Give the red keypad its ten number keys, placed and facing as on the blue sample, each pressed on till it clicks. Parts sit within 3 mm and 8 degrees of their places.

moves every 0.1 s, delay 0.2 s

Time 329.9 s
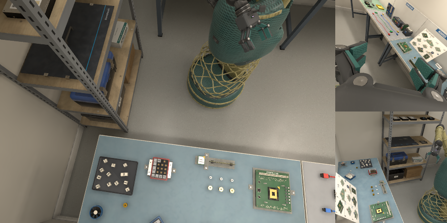C572 R595685390551545426423485438112e484648519

hold
R500499500
R500495500e500495500
R500489500e500488500
R501484500e501483500
R501481500e500481500
R500476500e499481499
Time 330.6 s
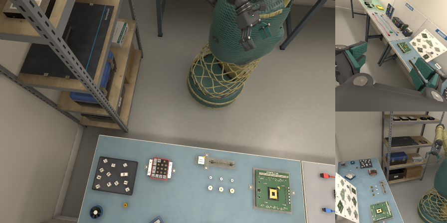C572 R595683390551545426423485438112e484646519

R500474499e498480499
R500476500e499480499
R501479500e500479500
R501479500e501479500
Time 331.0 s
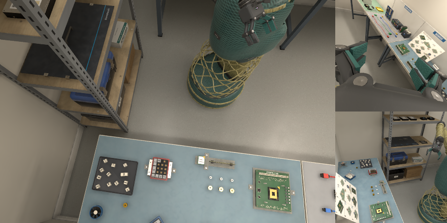C572 R595672390551545426423485438112e483638519

R500480500e501479500
R500480500e500479500
R500479500e500479500
R501480500e500479500
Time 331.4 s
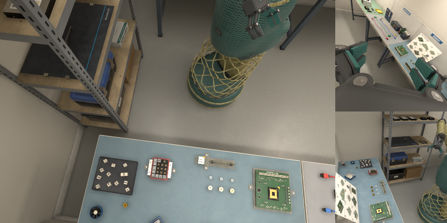C572 R595663390551545426423485438112e483629519

R501480500e500479500
R500478499e500479500
R500479499e500479500
R500480500e500479500
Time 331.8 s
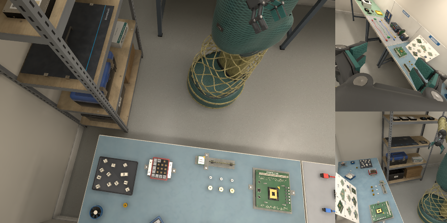C572 R595654390551545426423485438112e483620519

R500479500e500479500
R500479500e500479500
R500479500e500479500
R501479500e500478500
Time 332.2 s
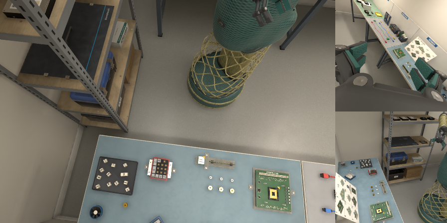C572 R595645390551545426423485438112e483611519

R501478500e501478500
R501479500e501479500
R500482500e501479500
R500487500e502478501
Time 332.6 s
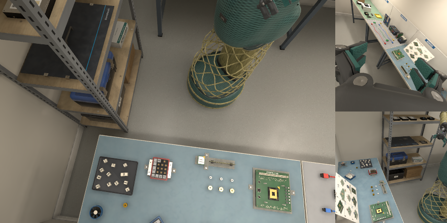C572 R595636390551545426423485438112e483602519

R500492499e502485501
Re500495500
hold
hold
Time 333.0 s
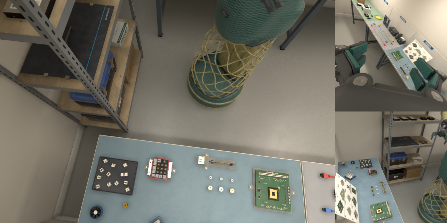C572 R595630390551545426423485438112e484593519

hold
hold
B502500502
B510500510
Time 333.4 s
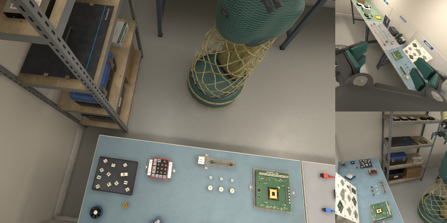C572 R595630390551545426423485438112e484593519

B523500523
B536501537
R497501496 B548502550
R499501497 B555503557
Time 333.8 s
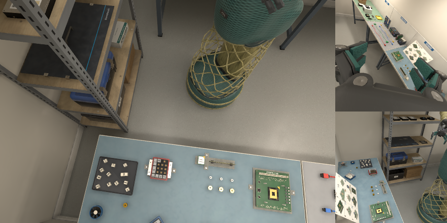C572 R595629387553545428425485436112e479593512

B559503560
B560503559
B556503555
B548502548
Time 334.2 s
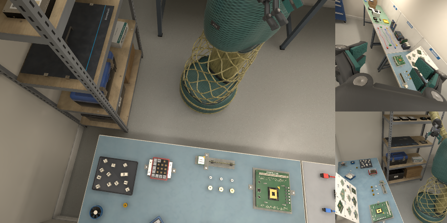C572 R593630374562545436435485426112e459593476

B536502536
B522501523
hold
R501498503
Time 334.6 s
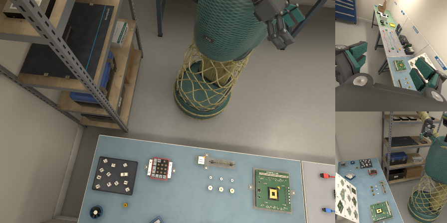C572 R593630357572545448448486416112e446593442

hold
hold
hold
hold
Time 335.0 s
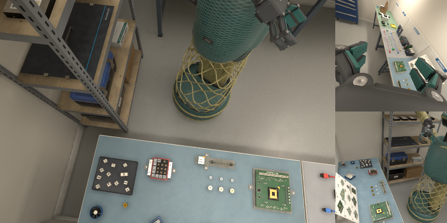C572 R594630356573545449449485415112e445593438

hold
R500500501
hold
hold
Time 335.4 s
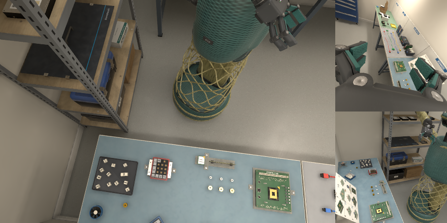C572 R594630356573545449449485415112e445593438

R500500499
R497501494501501499500
R491503481502504498500
R482505464503507497500e498506490
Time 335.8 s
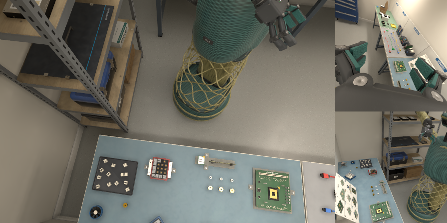C572 R594630356573545449449485415112e445594438

R473510448504511496500e495511484
R461517431506514495500e495515480
R449526420507517494500e495517479
R437536412508520494500e494519477
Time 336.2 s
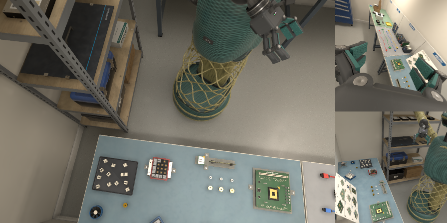C572 R587632342569544443441491420112e443597434

R425548407508523494500e495521475
R412561406508525495500e495523474
R401573410508526497500
R394582419508526499500
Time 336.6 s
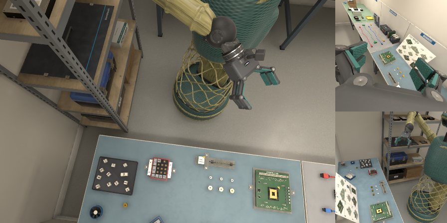C572 R566644310559546433424504436112e440607423

R388589430507526500500e496530472
R386593442506525502500e497530474
R388592457506524504500e497532475
R393589470506522505500e496533478
